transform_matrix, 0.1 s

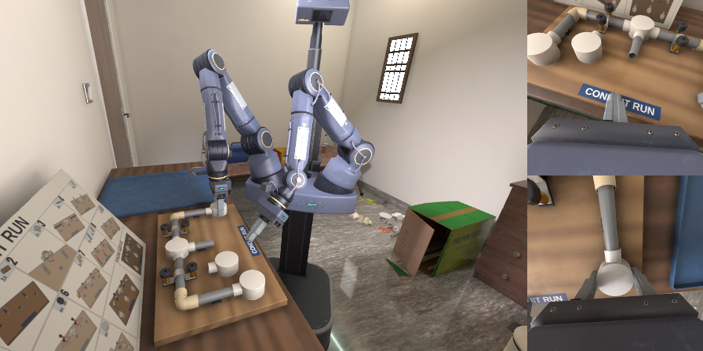R 311 -277 37, -1 0 -100, -83 -56 1, 59. L 439 -117 35, 52 -49 -70, -67 -74 1, 0. Base. Camera 1032 40 478, -91 -19 -36, -22 97 4
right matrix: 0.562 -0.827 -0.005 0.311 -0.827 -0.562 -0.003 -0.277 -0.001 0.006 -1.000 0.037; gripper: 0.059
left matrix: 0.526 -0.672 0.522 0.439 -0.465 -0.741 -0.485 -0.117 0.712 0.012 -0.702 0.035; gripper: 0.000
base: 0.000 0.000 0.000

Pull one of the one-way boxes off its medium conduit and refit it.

right matrix: 0.562 -0.827 -0.006 0.312 -0.827 -0.562 -0.003 -0.278 -0.001 0.007 -1.000 0.038; gripper: 0.049
left matrix: 0.536 -0.671 0.511 0.438 -0.476 -0.741 -0.473 -0.116 0.697 0.010 -0.717 0.027
